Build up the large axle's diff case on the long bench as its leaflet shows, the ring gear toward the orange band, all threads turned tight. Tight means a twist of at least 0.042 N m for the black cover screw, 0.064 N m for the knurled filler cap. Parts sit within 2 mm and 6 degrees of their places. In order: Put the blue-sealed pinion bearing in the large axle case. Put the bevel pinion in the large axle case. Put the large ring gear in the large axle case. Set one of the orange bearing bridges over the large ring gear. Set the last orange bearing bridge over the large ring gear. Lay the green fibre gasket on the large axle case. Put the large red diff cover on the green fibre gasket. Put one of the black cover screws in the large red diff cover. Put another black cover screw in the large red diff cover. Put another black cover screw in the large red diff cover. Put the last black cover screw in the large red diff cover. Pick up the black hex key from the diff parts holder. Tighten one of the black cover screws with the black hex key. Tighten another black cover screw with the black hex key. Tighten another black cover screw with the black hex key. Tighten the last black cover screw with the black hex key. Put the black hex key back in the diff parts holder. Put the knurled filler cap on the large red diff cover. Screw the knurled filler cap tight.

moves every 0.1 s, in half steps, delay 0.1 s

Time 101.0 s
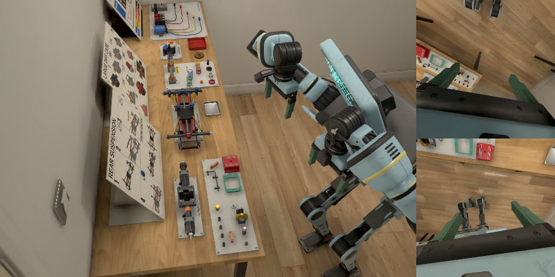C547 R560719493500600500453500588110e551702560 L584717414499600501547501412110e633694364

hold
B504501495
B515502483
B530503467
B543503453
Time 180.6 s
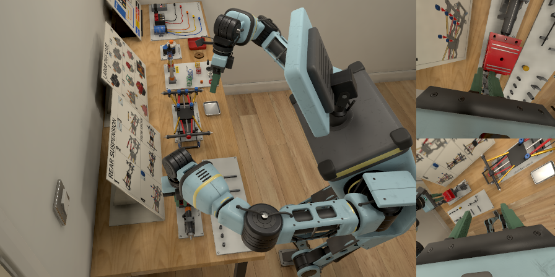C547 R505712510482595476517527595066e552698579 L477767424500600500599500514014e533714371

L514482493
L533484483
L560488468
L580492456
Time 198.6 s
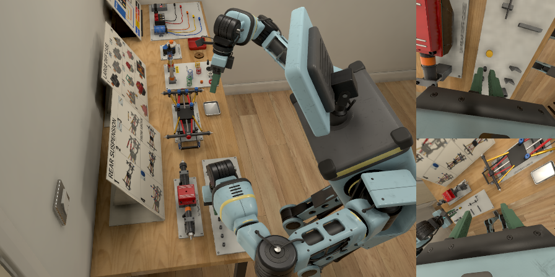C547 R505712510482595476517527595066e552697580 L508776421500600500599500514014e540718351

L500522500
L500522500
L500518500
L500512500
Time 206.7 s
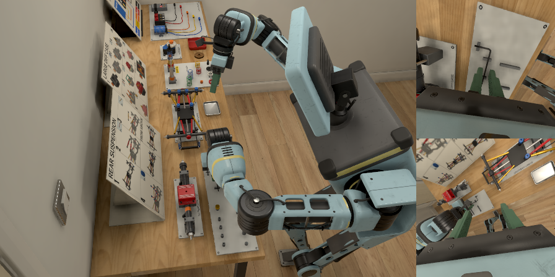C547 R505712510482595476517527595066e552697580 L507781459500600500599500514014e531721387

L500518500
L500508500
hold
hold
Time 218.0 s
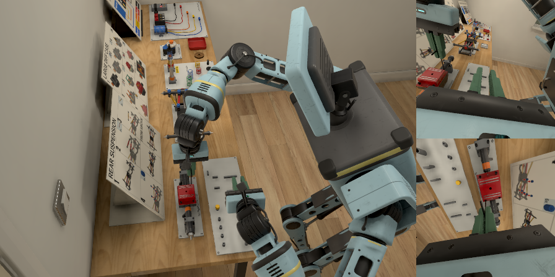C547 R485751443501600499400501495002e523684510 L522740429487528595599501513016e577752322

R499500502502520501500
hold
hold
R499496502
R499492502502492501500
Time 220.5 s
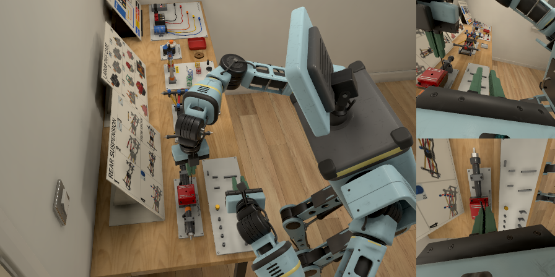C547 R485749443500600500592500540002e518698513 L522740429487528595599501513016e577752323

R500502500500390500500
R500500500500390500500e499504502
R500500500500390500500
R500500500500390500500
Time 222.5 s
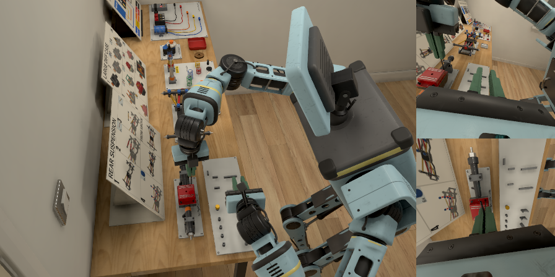C547 R485751443501600500599500515002e518697513 L522740429487528595599501513016e577752323

R499502502500610500500
R501502503500610500500e503484497
R502502501502610501500
R502502501503610499500
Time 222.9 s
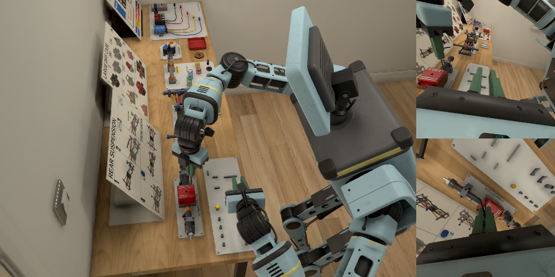C547 R485751443500600499577499437002e519695513 L522740429487528595599501513016e577752323

R499502502501608498500
R499502502500610500500e508480497
R501502503500610500500
R502502501500610500500
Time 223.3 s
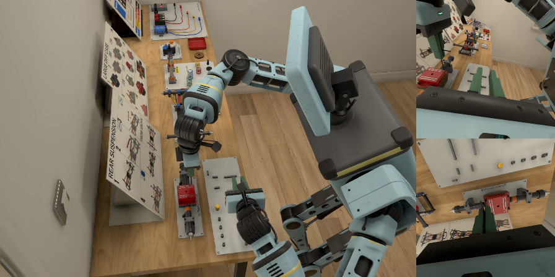C547 R485751443500600499505499400002e520691512 L522740429487528595599501513016e577752323

R500502500500610500500
R500502500500610500500
R499502502500610500500
R499500502500610500500
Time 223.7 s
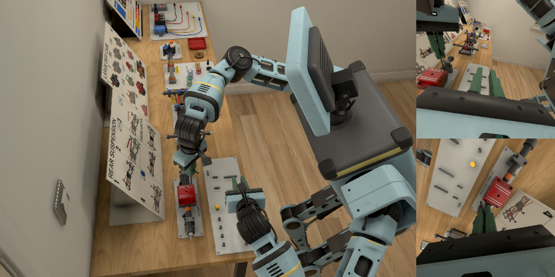C547 R485751443500600500430500429002e521688511 L522740429487528595599501513016e577752323

R499500502500608500500e511476489
R499500502500602500500
R499500502500564500500
R499500502502522501500
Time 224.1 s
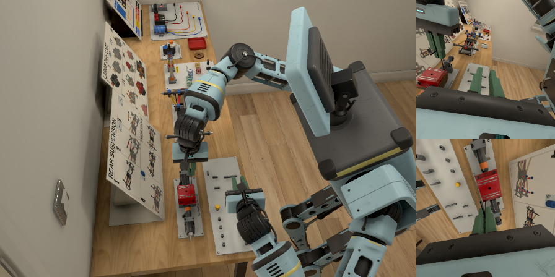C547 R485751443501600499400501502002e523684509 L522740429487528595599501513016e576752323

R499500502502504501500
hold
hold
R499496502
R499492502502494501500
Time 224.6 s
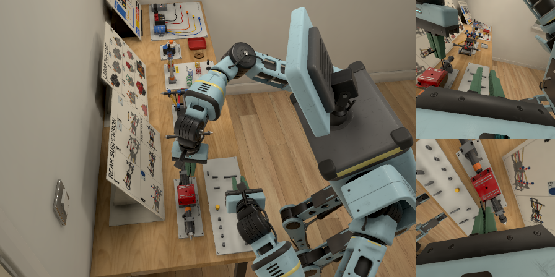C547 R485751443500600499401501512002e524683509 L522740429487528595599501513016e576752323

R500492500502454501500
R500496500501412498500
R500500500501394498500
R498500499500392500500
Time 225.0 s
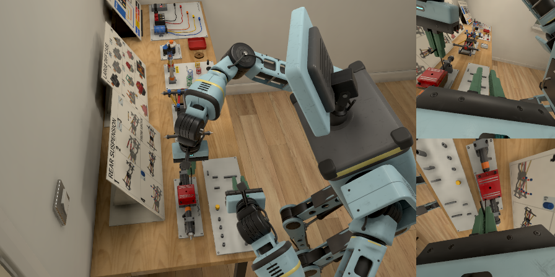C547 R485750444501600500402501478002e523685510 L522740429487528595599501513016e576752323

R501500498500390500500
R501500498500390500500
R501502498500390500500
R501500498500390500500e495512502
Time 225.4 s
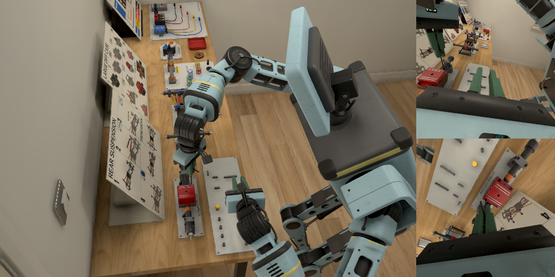C547 R485749444501600500450500413002e521689511 L522740429487528595599501513016e576752323

R500500500500390500500
R500500500500390500500
R500502500501390498500
R501500498502390501500
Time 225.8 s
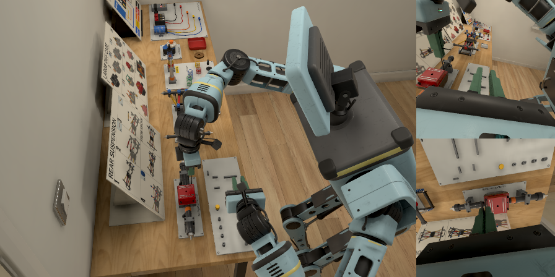C547 R485750443500600500531499405002e520693512 L522740429487528595599501513016e577752323

R501500498500390500500
R502500501501390498500e497510501
R500500500500392500500
R501500498500390500500
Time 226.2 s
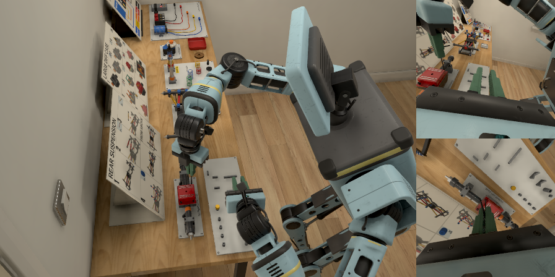C547 R485750443501600500591499458002e519696513 L522740429487528595599501513016e577752323

R500500500500390500500
R500500500500390500500
R502500501501390498500
R502502501503390499500e499506497
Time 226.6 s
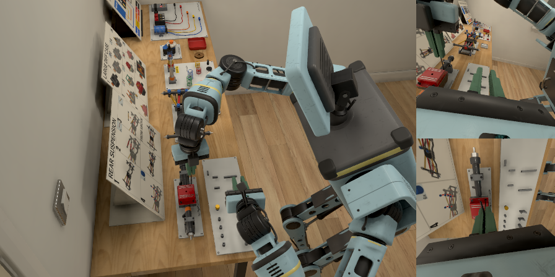C547 R485749443500600499592500539002e518699513 L522740429487528595599501513016e577752323

R500500500500390500500
R500500500500388500500
R500500500500390500500 L500500500
R500500500500390500500
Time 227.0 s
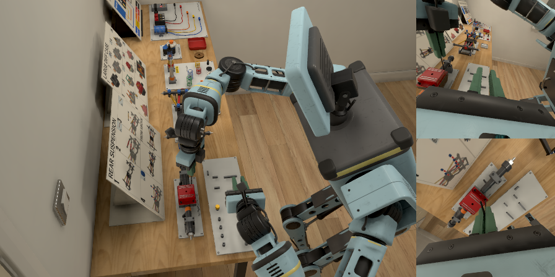C547 R486750443500600500533500595002e518701513 L522740429487528595599501513016e577752323

R499500502503390499500
R500502500502398501500
R500508500500436500500
R500510500500486500500
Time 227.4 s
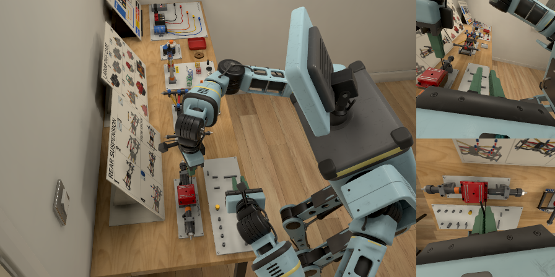C547 R485750443500600500454500589002e517703513 L522740429487528595599501513016e577752323

R500510500500544500500e502492501
R500510500500588500500
R500510500500608500500
R499508502500610500500
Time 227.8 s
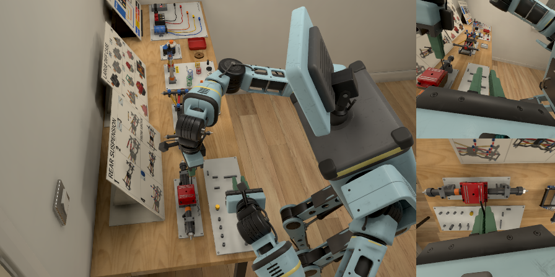C547 R486750443500600500476500597002e517702513 L522740429487528595599501513016e577752323

R499508502501612498500
R499508502501614498500
R499508502500612500500e503486499
R499508502500612500500e503486499
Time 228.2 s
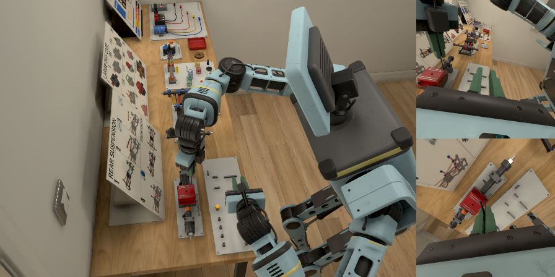C547 R485750443500600499555500584002e518701513 L522740429487528595599501513016e577752322

R499506502501612498500
R500506500501614498500
R500506500500612500500
R502502501502610501500
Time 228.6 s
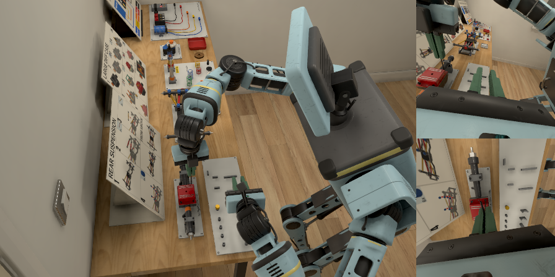C547 R485751443501600499599499515002e518698513 L522740429487528595599501513016e577752323

R502502501500610500500
R499502502500612500500e504482495
R499502502500610500500
R500502500500610500500
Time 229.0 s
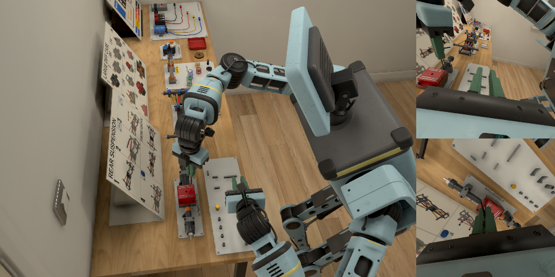C547 R485751443500600499577499436002e519696513 L522740429487528595599501513016e577752323

R500502500500610500500
R501502503500610500500
R501502503500610500500e506480496
R500502500501610498500
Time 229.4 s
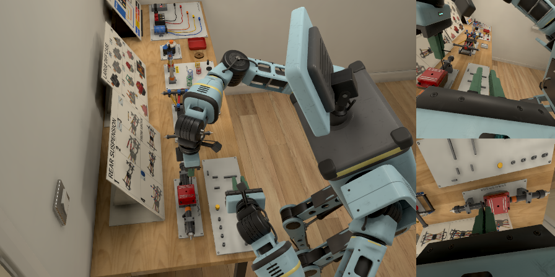C547 R485751443500600499505499400002e520693512 L522740429487528595599501513016e577752323

R500502500501608498500
R500502500500610500500
R501502503500610500500
R501502503500610500500
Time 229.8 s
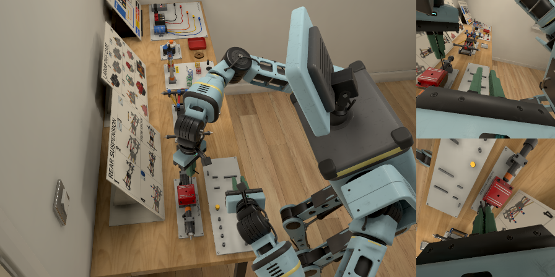C547 R485751443500600500430500429002e521689511 L522740429487528595599501513016e577752323

R499502502500610500500e510476491
R499502502500602500500
R500502500502564501500
hold
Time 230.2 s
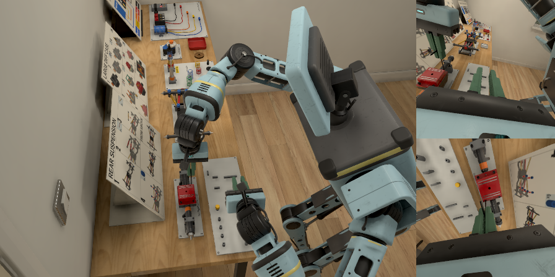C547 R485751443501600499400501502002e523685510 L522740429487528595599501513016e577752323

hold
hold
R499496502500500500500
R499492502500492500500
R499490502500454500500
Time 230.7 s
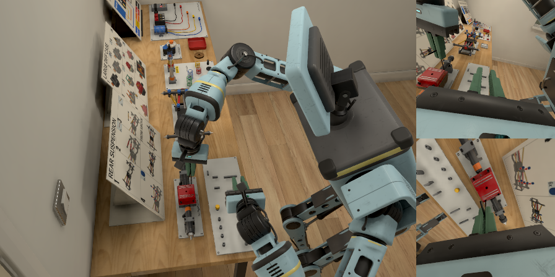C547 R485751443500600500401500512002e523684510 L522740429487528595599501513016e577752323

R500492500502412501500
R500498500502394501500
R501502498501392498500
R500500500501392498500
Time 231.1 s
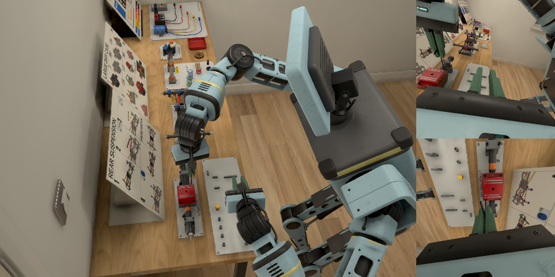C547 R485750444500600500409500458002e522687511 L522740429487528595599501513016e577752323

R500500500500390500500
R500500500500388500500
R501502498500390500500
R499500497500390500500e496510499
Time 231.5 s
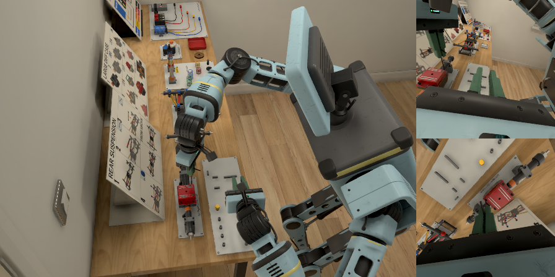C547 R485750444501600500469500405002e520691512 L522740429487528595599501513016e577752323

R500500500500390500500
R500500500500390500500
R500500500500392500500
R501500498502390501500
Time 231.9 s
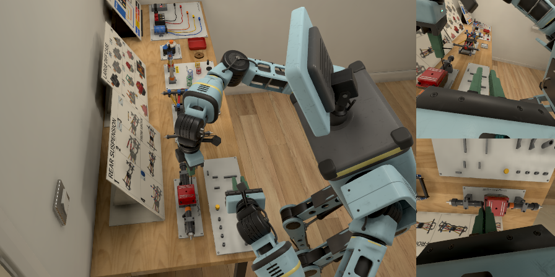C547 R485750443501600500550499413002e519694513 L522740429487528595599501513016e577752322

R503500499502390501500
R503500499501388498500
R500500500501390498500
R500502500500392500500e498504499
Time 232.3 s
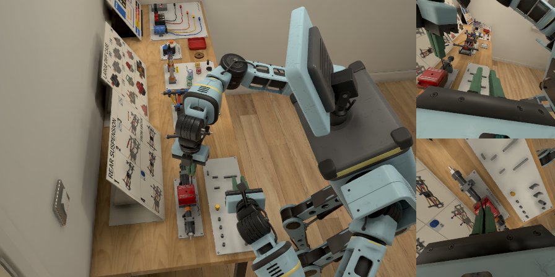C547 R486750443501600500598499479002e518697513 L522740429487528595599501513016e577752322

R500502500500392500500
R500500500500390500500
R500500500501390498500
R500500500501390498500
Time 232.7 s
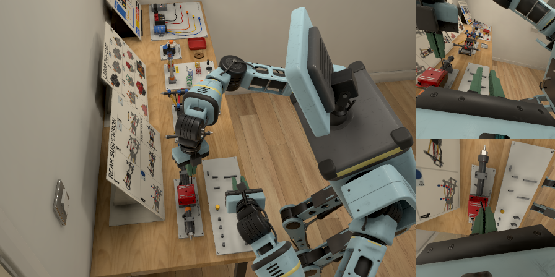C547 R486750443500600500582500558002e518699513 L522740429487528595599501513016e577752323

R500500500500390500500
R499500502500390500500
R499500502502390501500
R500500500502390501500
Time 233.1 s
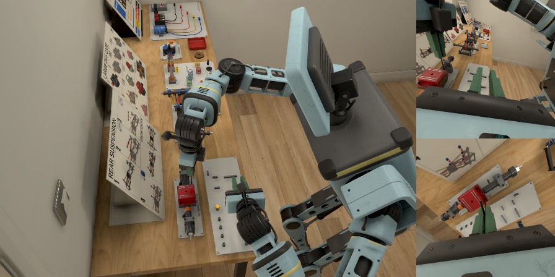C547 R486750443501600500512500599002e517702513 L522740429487528595599501513016e577752323

R501502498500398500500e500500500
R500506500501436498500
R499510502500486500500
R500510500500542500500
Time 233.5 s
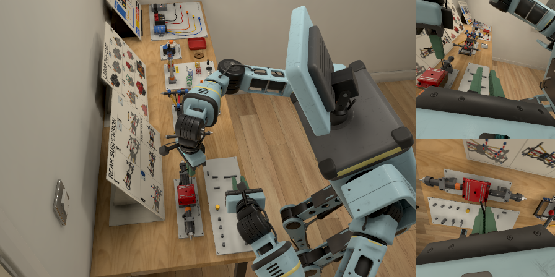C547 R485750443501600500447500585002e517703513 L522740429487528595599501513016e577751323

R502504501500588500500
R502504501500608500500
R500504500500610500500
R500504500500612500500
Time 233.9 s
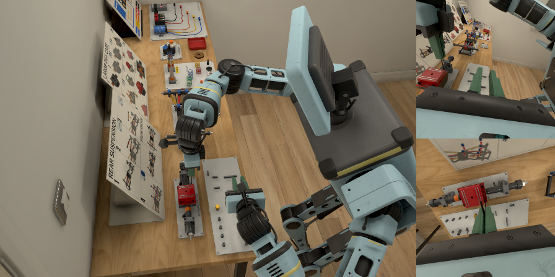C547 R485751443500600500496500600002e517702513 L522740429487528595599501513016e577751323

R500502500500612500500e504488501
R500502500498612499500
R500502500500612500500
R500502500500610500500
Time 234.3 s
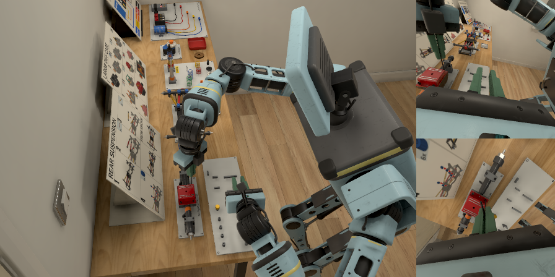C547 R485751443500600500572500570002e518701513 L522740429487528595599501513016e577752323

R500502500500610500500
R502502501500610500500e504488501
R502502501500610500500
R500502500500610500500
